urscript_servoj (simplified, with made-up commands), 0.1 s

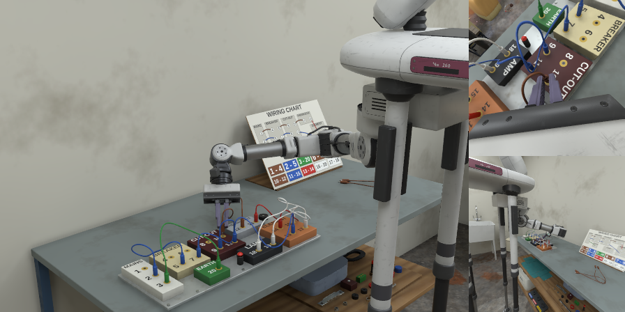R joints 37 76 -94 97 118 -81 -83, 631 213 72, -51 45 -73, 65 76 1, 10. Torso joints 666. Base. Camera -550 1242 772, 70 -64 -30, -68 -73 -2
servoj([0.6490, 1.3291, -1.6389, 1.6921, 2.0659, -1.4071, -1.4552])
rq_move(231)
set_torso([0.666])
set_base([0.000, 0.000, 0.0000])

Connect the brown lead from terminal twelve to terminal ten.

servoj([0.6467, 1.3160, -1.6488, 1.6824, 2.0534, -1.4043, -1.4632])
rq_move(254)
set_base([0.000, 0.000, -0.0002])
